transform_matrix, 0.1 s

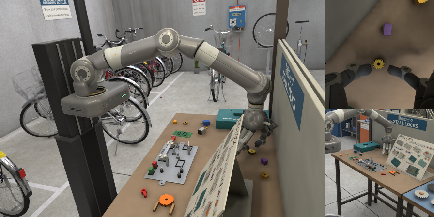R 757 157 29, -3 -3 -100, -63 -78 4, 34, tips 0 -30 158, 30 125 157, 0 27 160, -30 123 159. Base. Camera 874 -759 599, -47 80 -38, 88 47 -10
matrix: 0.778 -0.627 -0.029 0.757 -0.628 -0.778 -0.034 0.157 -0.001 0.045 -0.999 0.029; gripper: 0.034; thumb: 0.000 -0.030 0.158; index: 0.030 0.125 0.157; middle: 0.000 0.027 0.160; ring: -0.030 0.123 0.159
base: 0.000 0.000 0.000

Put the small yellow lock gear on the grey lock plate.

matrix: 0.779 -0.626 -0.028 0.757 -0.627 -0.779 -0.033 0.158 -0.001 0.043 -0.999 0.024; index: 0.030 0.124 0.157; middle: 0.000 0.028 0.160; ring: -0.030 0.125 0.156
